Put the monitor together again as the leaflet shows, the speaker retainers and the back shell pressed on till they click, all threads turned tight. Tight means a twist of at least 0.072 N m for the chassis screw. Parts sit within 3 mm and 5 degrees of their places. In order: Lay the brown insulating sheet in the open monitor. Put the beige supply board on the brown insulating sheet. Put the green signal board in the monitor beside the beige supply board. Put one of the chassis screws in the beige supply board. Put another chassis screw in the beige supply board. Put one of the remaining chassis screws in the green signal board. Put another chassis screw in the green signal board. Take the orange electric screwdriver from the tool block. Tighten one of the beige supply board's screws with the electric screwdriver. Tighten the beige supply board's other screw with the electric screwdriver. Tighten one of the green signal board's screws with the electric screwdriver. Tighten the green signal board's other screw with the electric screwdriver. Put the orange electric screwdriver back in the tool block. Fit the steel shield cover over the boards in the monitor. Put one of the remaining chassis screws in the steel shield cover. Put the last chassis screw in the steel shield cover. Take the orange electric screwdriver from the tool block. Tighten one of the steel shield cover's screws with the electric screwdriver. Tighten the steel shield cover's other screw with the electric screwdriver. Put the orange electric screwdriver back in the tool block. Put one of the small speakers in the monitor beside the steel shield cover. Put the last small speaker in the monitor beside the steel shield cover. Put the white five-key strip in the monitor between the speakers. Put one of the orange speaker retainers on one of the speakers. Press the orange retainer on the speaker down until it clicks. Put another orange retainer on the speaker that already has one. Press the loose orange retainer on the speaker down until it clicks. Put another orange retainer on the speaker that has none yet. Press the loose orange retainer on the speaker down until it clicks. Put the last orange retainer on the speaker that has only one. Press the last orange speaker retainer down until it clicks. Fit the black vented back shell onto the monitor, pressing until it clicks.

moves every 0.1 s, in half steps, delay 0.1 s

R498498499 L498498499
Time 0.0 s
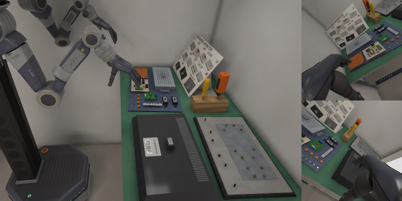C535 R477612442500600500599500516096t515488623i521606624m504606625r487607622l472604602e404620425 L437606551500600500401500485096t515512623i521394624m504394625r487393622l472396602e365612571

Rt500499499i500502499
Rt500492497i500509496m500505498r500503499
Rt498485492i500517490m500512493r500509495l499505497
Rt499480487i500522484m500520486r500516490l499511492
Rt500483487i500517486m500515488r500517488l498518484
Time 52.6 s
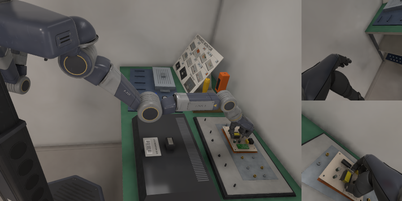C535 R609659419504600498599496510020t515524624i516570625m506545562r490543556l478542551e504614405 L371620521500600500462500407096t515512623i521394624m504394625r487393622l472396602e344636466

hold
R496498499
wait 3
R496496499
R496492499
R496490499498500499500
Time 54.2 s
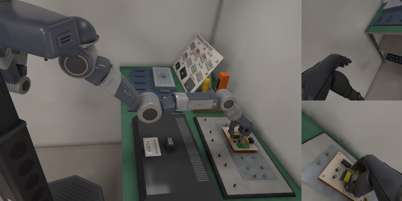C535 R608658419505600495599496511020t515524624i516570625m506545562r490543556l478542551e503614405 L372620521500600500462500407096t515512623i521394624m504394625r487393622l472396602e344636466

R496506499
R496504499
hold
hold
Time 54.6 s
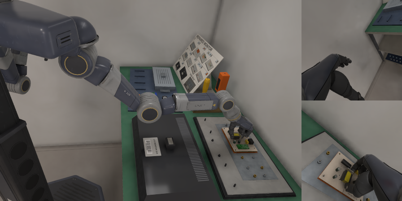C535 R608659419505600495599495511019t515524624i516570625m506545562r490543556l478542551e503615405 L371620521500600500462500407096t515512623i521394624m504394625r487393622l472396602e344636466

R498502499t502514497i501485496
Rt500503499i500496499
Rt500499500i500501500
Rt500498500i500502500
Rt500497500i500503500
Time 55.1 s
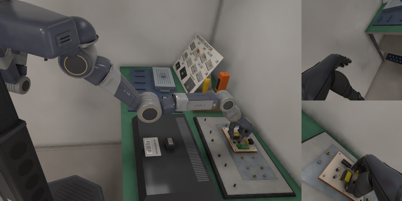C535 R608660419505600495599496511022t515522624i516572625m506545562r490543556l478542551e503614405 L371620521500600500462500407096t515512623i521394624m504394625r487393622l472396602e344636466

Rt500495500i500504500m500500501r500499501l500500501
Rt500494500i500504500m500499505r500498503l500498504
Rt501493501m500499506r501497505l500499503
Rm500500506r500498506l501498505
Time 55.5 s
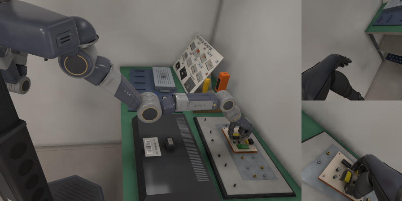C535 R609660419505600495599496511026t515519623i516576625m506545565r490542558l478541553e503614405 L371620521500600500462500407096t515512623i521394624m504394625r487393622l472396602e344636466

Rt501493501m500500506r500500504l501500503
R494496498m500499505r500500502l500500503
R494482498i499500500m500499504r500500502l500500502
R496462499t500496500r500500502
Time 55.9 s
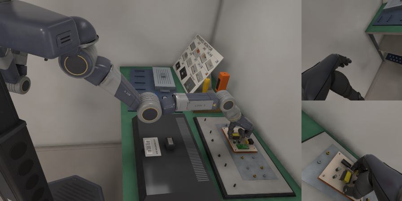C535 R608659419505600495599496511032t515514624i516577625m506544572r490541563l478540557e503615405 L372620521500600500462500407096t515512623i521394624m504394625r487393622l472396602e344636466

R500440500t500502500r500500502l500500502
R498432499t500503500m500500501r500500502
R498442499l501500501
R498458499t499502500
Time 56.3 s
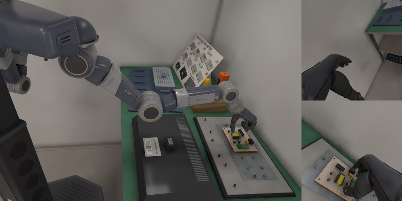C535 R608647419505600495599495511031t516515624i515577625m506544574r490540566l478540559e504613405 L371620521500600500462500407096t515512623i521394624m504394625r487393622l472396602e344636466

R498478499
Rl500499500
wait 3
Rt500499501i501503501m500500502
Rt500492501i501511501m499502515
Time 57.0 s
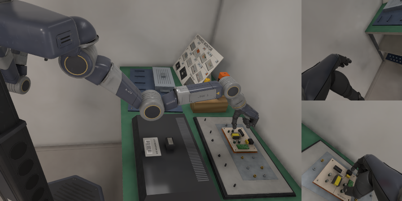C535 R608644419505600495599496511030t515516624i515577625m506544574r490540566l479539559e505612405 L371620521500600500462500407096t515512623i521394624m504394625r487393622l472396602e344636466

Rt500482501i504519501m499520539
Rt500476499i507523499m500543547
Rt501480497i506517498m500553534
Ri505509498m501544513
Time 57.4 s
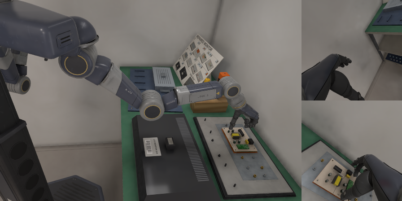C535 R608644419505600495599496511076t515495625i520601626m505571620r490540566l479539559e505612405 L371620521500600500462500407096t515512623i521394624m504394625r487393622l472396602e344636466

Rm501525501
hold
hold
hold
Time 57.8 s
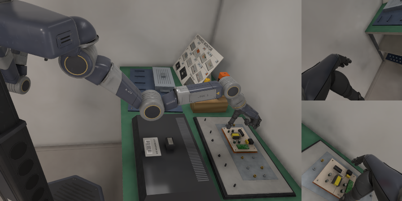C535 R608644419505600495599496511096t516488623i524606624m506605625r490540566l479539559e505612405 L371620521500600500462500407096t515512623i521394624m504394625r487393622l472396602e344636466

R483498511t499509501i500496501m500496500
R470498525t499517502i500488501m500488500
R450498544t500516501i500488501m500488500
R433500557t500513500i500489500m500488500
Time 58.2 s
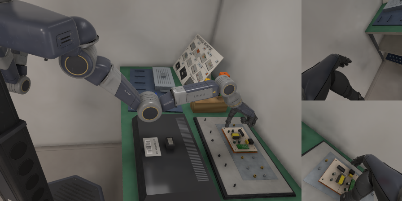C535 R604644423505600495599495511083t515499624i523597626m506598625r490540566l479539559e503614406 L372620521500600500462500407096t515512623i521394624m504394625r487393622l472396602e344636466

R421502567501502503500t500511500i500490500m500488500
R418500571t500514500i500489500m500488500
R417500572501502503500t500514500i500489500m500488500
R416502574t500511500i500489500m500488500
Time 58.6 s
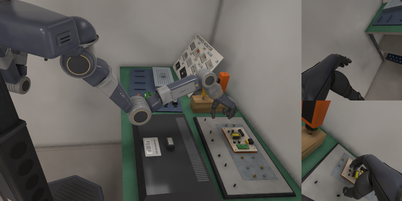C535 R588644437505600495599496510054t515515625i523584626m506583625r490540566l479539559e494623410 L371620521500600500462500407096t515512623i521394624m504394625r487393622l472396602e344636466

R416502574501500503500t500509500i500489500m500488500
R416502574503500503500t500502500i500489500m500490500
R417502572503502503500t500502500i500494500m500495500
R417502572m500499500e473512511
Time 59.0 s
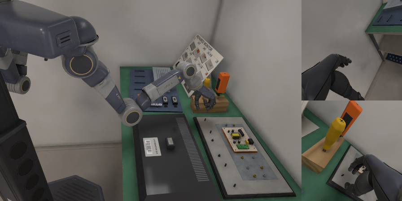C535 R570645454503600497600497509031t515524625i524570626m506569625r490540566l479539559e484629414 L371620521500600500462500407096t515512623i521394624m504394625r487393622l472396602e344636466

R417502572501502503500t501509498i500496499m500496499r500500499l500500499
R420500571t500502499i500497499m500498499r500499500l501500500
R419500573501500503500t501507499i500494499m500495499r500500498l500500499
R419502573501502503500t500497501i500501500m500501500r500500501l500500501
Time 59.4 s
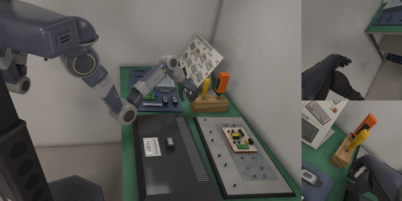C535 R552645470503600498600498507023t515529623i523566625m506566625r490540566l479539559e478631417 L371620521500600500462500407096t515512623i521394624m504394625r487393622l472396602e344636466

R417502572501502503500m500501501
R417502572r500500501
R419502573502500501500
R420502571504502501500
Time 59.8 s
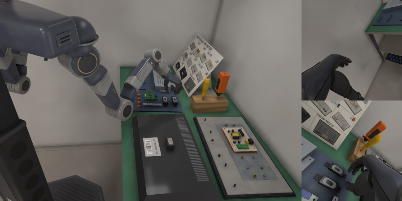C535 R534646486501600498600499506026t515527624i524567625m506567625r490540566l478539560e474631423 L371620521500600500462500407096t515512623i521394624m504394625r487393622l472396602e344636466

R423502568503502503500
R429504562
R454514541
R479522518
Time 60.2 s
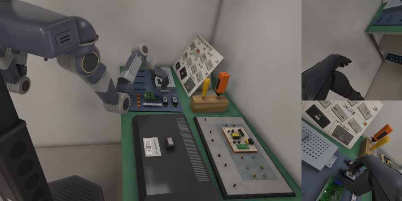C535 R518648501501600500600499505026t515526624i524567625m506567625r490540566l478539560e470630430 L371620521500600500462500407096t515512623i521394624m504394625r487393622l472396602e344636466

R493518502
hold
R501500498
hold
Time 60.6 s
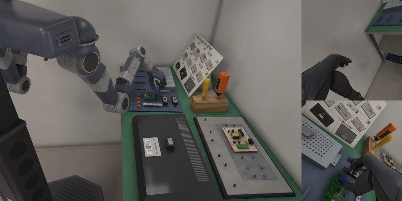C535 R517651502500600500600500505026t515526624i524567625m506567625r490540566l478539560e469630431 L371620521500600500462500407096t515512623i521394624m504394625r487393622l472396602e344636466

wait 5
R501498496
hold
hold
R499500497
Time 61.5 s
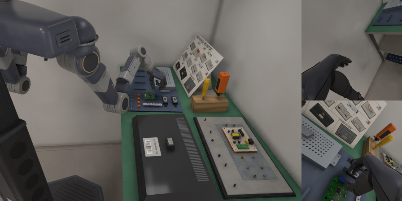C535 R517651502500600500600500505026t515526624i524567625m506567625r490540566l478539560e469630431 L371620521500600500462500407096t515512623i521394624m504394625r487393622l472396602e344636466

R499502497
R498514499
R498528499
R497536497
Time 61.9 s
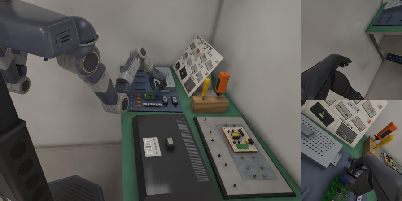C535 R517653502500600500600500505026t515526624i524567625m506567625r490540566l478539560e469630430 L371620521500600500462500407096t515512623i521394624m504394625r487393622l472396602e344636466

R497536497
R498532499e501504490
R499526497
R501514498
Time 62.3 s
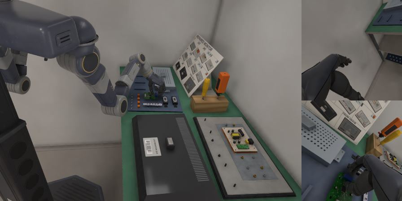C535 R517660502500600500600500505026t515526624i524567625m506567625r490540566l478539560e468632428 L371620521500600500462500407096t515512623i521394624m504394625r487393622l472396602e344636466

hold
hold
Rt500505500i500497500m500495500
Rt500506500i500496500
R499500497m500494500
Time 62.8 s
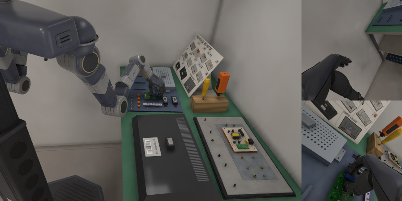C535 R517662502500600500600500505022t515528624i524566625m506565626r490540566l478539560e468632427 L371620521500600500462500407096t515512623i521394624m504394625r487393622l472396602e344636466

Rt500505500i500496500m500494500
Rt500504500i500496500m500494500
Rt500505500m500494500
Rt500505500i500496500m500500499
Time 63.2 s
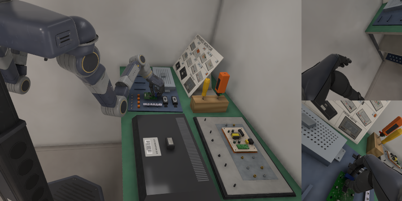C535 R517662502500600500600500505012t516534625i524561625m506559626r490540566l478539560e468632427 L371620521500600500462500407096t515512623i521394624m504394625r487393622l472396602e344636466

Rt499501500i500496500
Ri500496500
Rt500506498i500499499m500495499
Rt501515495i499496498m500492497r500500498l501501498
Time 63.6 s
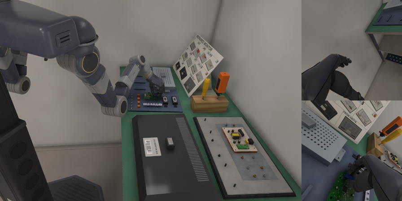C535 R517662502500600500600500505010t515534625i524558626m506559625r490540566l478539560e468632427 L371620521500600500462500407096t515512623i521394624m504394625r487393622l472396602e344636466

Rt502522492i498493497m499489496r500500497
Rt502522492i498491497r500500497l501500497
Rr500500497l501500497
Rr500500497
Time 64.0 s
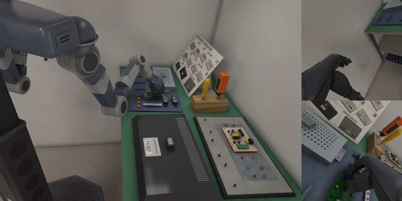C535 R517662502500600500600500505007t515536624i523559625m506558625r490540563l479539557e468632427 L371620521500600500462500407096t515512623i521394624m504394625r487393622l472396602e344636466

Rm500489495r500500497l500500498
Rr500500497l500500498
R501496498
R501482498t502520492r500501497l500501498
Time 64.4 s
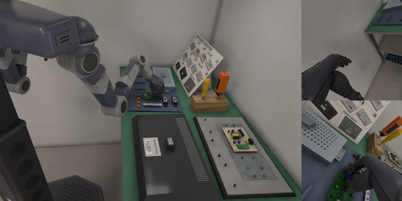C535 R517662502500600500600500505007t515536624i523559625m506558625r490540560l479540554e468632427 L371620521500600500462500407096t515512623i521394624m504394625r487393622l472396602e344636466

R501466496
R511460481
R524462462r499501499l500501498
R540470436
